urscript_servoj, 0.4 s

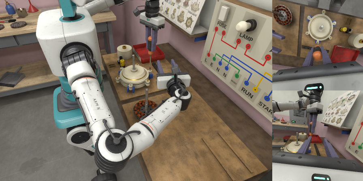R joints 11 80 -24 114 -12 45 -97, 425 -175 209, 28 96 -6, 96 -28 1, 55. L joints 105 10 -83 86 105 -100 -83, 425 -10 210, 0 0 -100, -31 95 0, 29. Torso joints 362. Base. Camera 68 -761 649, 25 70 -67, 94 -35 -2
servoj([0.1986, 1.3896, -0.4212, 1.9897, -0.2118, 0.7907, -1.6990]) # right
rq_move(146) # right
servoj([1.8391, 0.1731, -1.4486, 1.5083, 1.8245, -1.7474, -1.4517]) # left
rq_move(198) # left
set_torso([0.362])
set_base([0.000, 0.000, 0.0000])

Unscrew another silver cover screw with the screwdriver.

servoj([1.7940, 0.1707, -1.3990, 1.5121, 1.7812, -1.7834, -2.1945]) # left
rq_move(255) # left
set_base([0.000, 0.000, 0.0003])
